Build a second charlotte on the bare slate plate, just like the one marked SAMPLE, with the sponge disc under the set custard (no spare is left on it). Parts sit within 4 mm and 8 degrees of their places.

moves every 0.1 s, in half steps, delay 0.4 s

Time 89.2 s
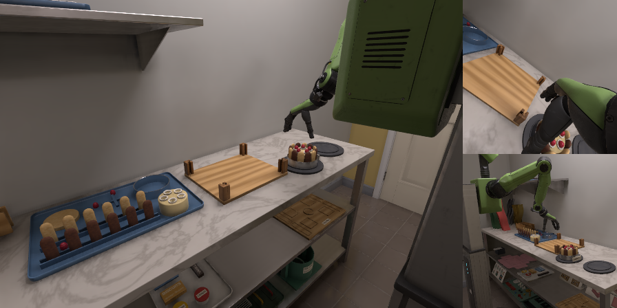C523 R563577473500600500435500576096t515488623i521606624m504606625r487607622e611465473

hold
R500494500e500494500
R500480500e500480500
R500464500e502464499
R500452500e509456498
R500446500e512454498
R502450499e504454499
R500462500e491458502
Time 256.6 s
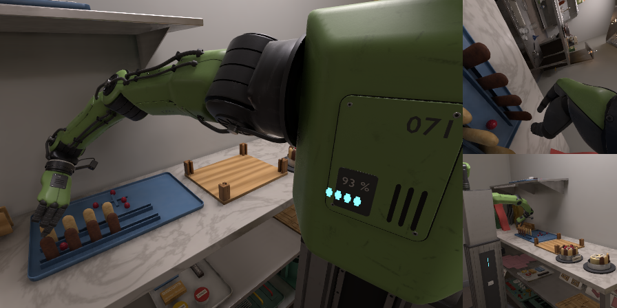C523 R377602370454582466560500420013t515527624i515567626m506543575r490540566e440524386

R500504500
R500516500e500516500
R500528500e500526500
R500530500e500528500
R500522500e500520500
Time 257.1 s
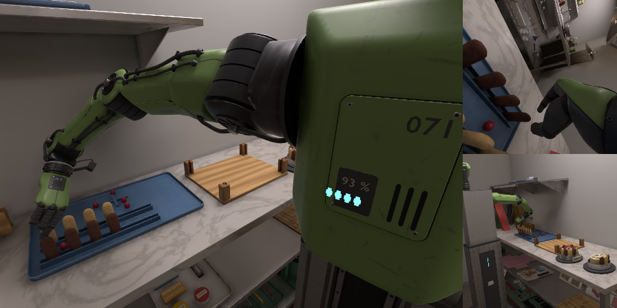C523 R377602369454582466560500420013t515527624i515567626m506543575r490540566e440524386

hold
R500498500
hold
hold
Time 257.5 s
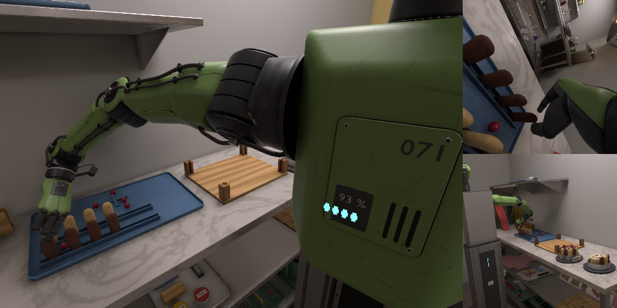C523 R378607369454582466560500420013t515527624i515567626m506543575r490540566e440529386

hold
Rt500506500i500494500
hold
Ri500494500
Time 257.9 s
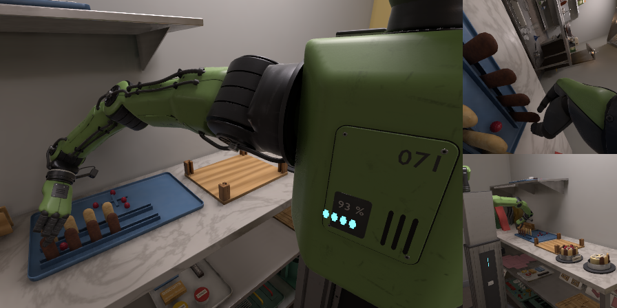C523 R377608369454582466560500420013t515527624i515567626m506543575r490540566e440530386

Rt500505500i501493500
Rt500504500i501494500
Rt500504500i501493500
Rt500501499i500497499
Rt501505498i501493497m500500499
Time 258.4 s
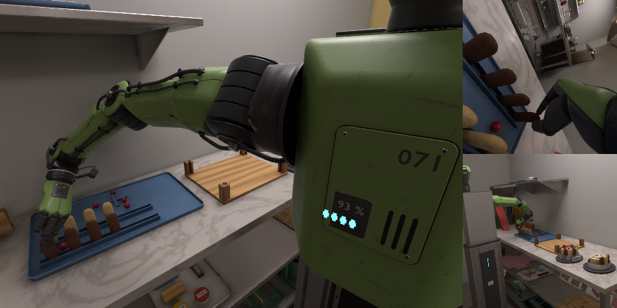C523 R377608369454582466560500420004t515533624i516561626m506543575r490540566e440530386

Rt501510497i501490496m500500497r500500497
Rt501511496
Rt501511497m500500497r500500497
Ri502490497m500500497r500500497
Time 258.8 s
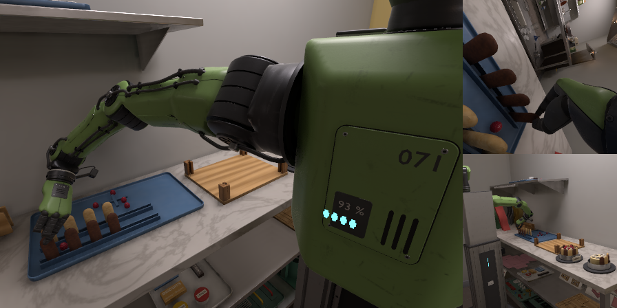C523 R377608369454582466560500420001t515534625i516556626m506543575r490540566e440530386

Ri502490496m500500497
Rm500500497r500500497
hold
R500498500m500500497r500501497
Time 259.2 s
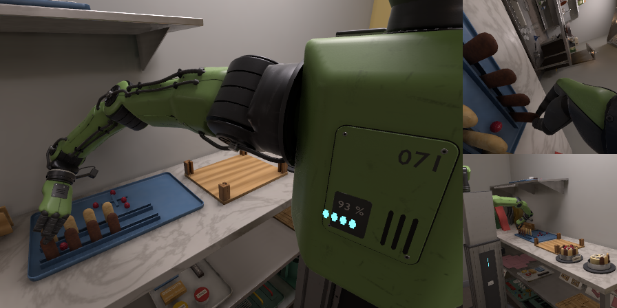C523 R377608369454582466560500420000t515536624i516556626m506544571r490540562e440530386

R500486500e500484500
R500468500e499468498
R502452499501500502500m500500497r500501498e499456498
R503444498e498452497
